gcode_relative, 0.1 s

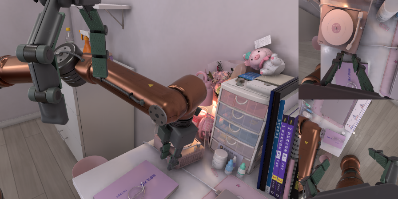R 694 -133 367, 0 0 -100, 0 -100 0, 138. L 835 102 44, -9 23 -97, 57 -79 -24, 31. Camera 812 -378 490, -8 89 -45, 99 11 3

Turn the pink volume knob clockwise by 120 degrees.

T1 G91 G1 X0.0 Y0.1 Z0.0
T2 G91 G1 X0.0 Y0.1 Z0.0 A-0.1 B0.1 C-0.2 S41.3
